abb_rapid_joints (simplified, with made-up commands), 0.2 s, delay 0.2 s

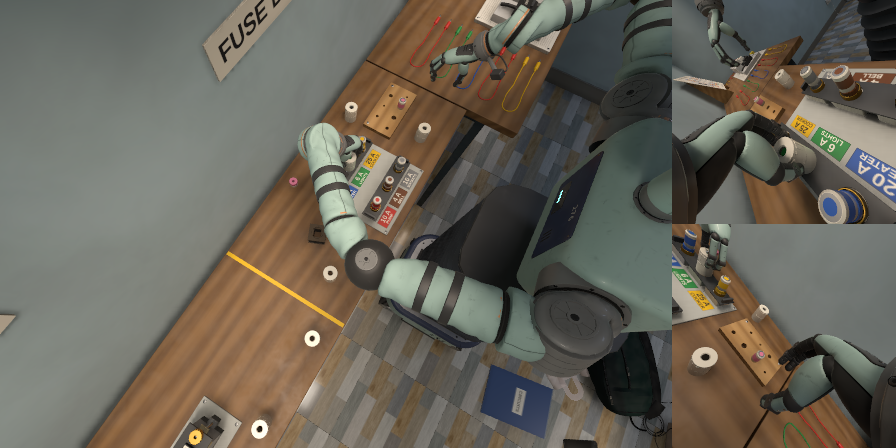R joints 43 96 -43 134 76 -63 73, 426 -300 151, 0 0 -100, 99 16 0, 47, tips 12 10 105, 18 69 106, 3 69 106. L joints 79 27 -67 58 133 -79 -45, 545 0 72, 1 0 -100, 25 97 1, 28, tips 14 -19 104, 19 -60 106, 3 -59 106. Torso joints 251. Base. Camera 370 397 860, 14 -27 -95, -86 -51 2
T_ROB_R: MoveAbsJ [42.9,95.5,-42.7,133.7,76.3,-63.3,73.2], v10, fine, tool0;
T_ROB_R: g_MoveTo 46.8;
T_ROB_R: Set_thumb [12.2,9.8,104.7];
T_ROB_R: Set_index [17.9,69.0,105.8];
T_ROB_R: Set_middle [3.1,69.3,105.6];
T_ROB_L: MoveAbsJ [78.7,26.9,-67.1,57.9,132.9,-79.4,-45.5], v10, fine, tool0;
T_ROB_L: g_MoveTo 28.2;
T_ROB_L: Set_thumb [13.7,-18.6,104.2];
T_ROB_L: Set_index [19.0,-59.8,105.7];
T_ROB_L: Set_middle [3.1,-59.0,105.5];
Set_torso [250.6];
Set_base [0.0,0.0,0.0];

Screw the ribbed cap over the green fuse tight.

T_ROB_R: MoveAbsJ [42.9,95.5,-42.7,133.8,76.3,-63.4,73.3], v10, fine, tool0;
T_ROB_R: g_MoveTo 47.0;
T_ROB_R: Set_thumb [12.2,9.5,104.7];
T_ROB_R: Set_index [17.9,69.2,105.8];
T_ROB_R: Set_middle [3.2,69.3,105.6];
T_ROB_L: MoveAbsJ [79.5,23.6,-65.7,51.2,137.4,-87.9,-51.5], v150, fine, tool0;
T_ROB_L: g_MoveTo 31.9;
T_ROB_L: Set_thumb [13.5,-17.1,104.4];
T_ROB_L: Set_index [18.7,-62.2,105.7];
T_ROB_L: Set_middle [3.0,-61.3,105.6];
Set_base [0.0,0.1,0.0];
